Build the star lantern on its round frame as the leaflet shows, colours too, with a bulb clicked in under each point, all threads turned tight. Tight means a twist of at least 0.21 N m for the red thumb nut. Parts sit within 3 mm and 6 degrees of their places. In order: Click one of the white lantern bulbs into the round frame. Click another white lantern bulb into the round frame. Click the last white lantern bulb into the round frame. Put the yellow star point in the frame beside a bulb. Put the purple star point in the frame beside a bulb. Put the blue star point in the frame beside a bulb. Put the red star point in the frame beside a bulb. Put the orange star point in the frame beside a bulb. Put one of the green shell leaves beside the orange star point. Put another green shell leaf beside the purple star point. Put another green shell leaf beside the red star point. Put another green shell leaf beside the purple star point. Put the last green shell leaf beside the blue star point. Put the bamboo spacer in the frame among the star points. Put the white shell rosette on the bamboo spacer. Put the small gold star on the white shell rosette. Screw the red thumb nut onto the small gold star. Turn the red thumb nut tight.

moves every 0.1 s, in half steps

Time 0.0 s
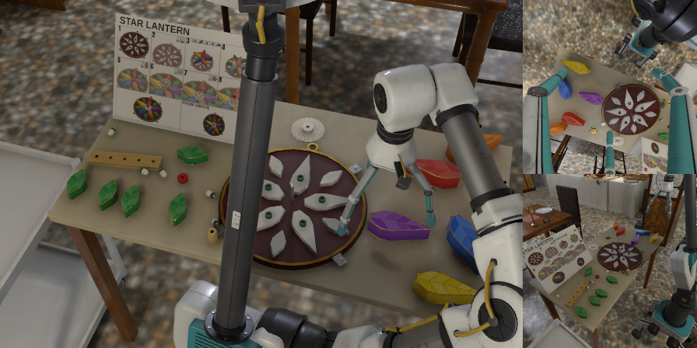C551 R549746424500600500409500542175t500404700i583548700m417548700e581705346

R496498499
hold
R498500499
Re507496498
Re506488495
R496498499e506482493
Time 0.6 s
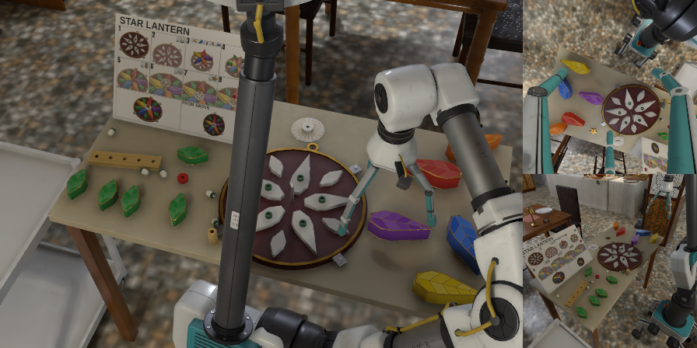C551 R550746424500600500409500542175t500404700i583548700m417548700e581704346

Re506478493
Re506474493
Re507470492
R498500499e505466489
